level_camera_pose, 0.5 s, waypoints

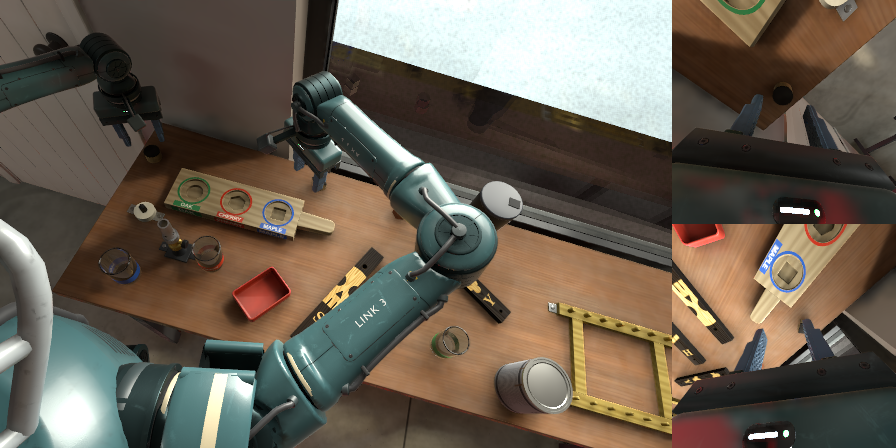R 33 630 423, 1 100 -1, -62 1 78, 51. L -326 705 539, 0 100 -1, -95 0 -30, 58. Base. Camera 783, 12 89 45, 99 -14 0
R508658356501600499438501578051 L419676385500600499405500470058 B500500500

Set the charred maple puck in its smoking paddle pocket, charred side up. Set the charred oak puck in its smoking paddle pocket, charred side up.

R517680373501600499468501595051 L419680385500600499405500470058
